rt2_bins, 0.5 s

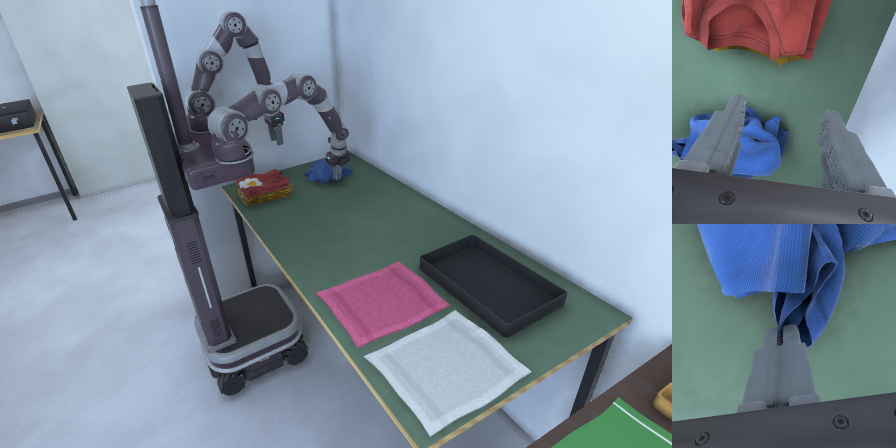R 529 -28 837, -1 23 -97, 100 6 0, 3. L 343 163 994, 2 0 -100, -1 100 0, 60. Base. Camera -260 -1556 1629, 38 76 -52, 87 -49 -7

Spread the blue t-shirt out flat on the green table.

0 125 109 181 104 125 189 255 128 128 128 128 128 128 93 128 128 128
